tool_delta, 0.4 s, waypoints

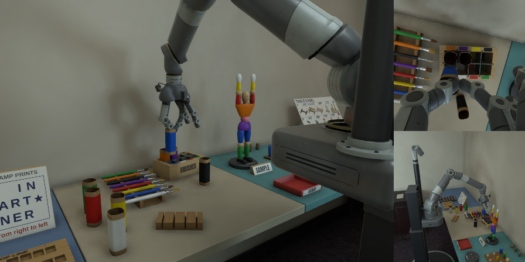R -89 199 1065, -3 98 17, 72 -10 69, 0, tips 0 -11 175, 30 100 175, 0 8 177, -30 99 175. Base. Camera 403, 0 20 98, 100 0 0

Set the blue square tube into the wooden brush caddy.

R494497539500500500500t500511495i500500500m500482491r500500500 B500500500
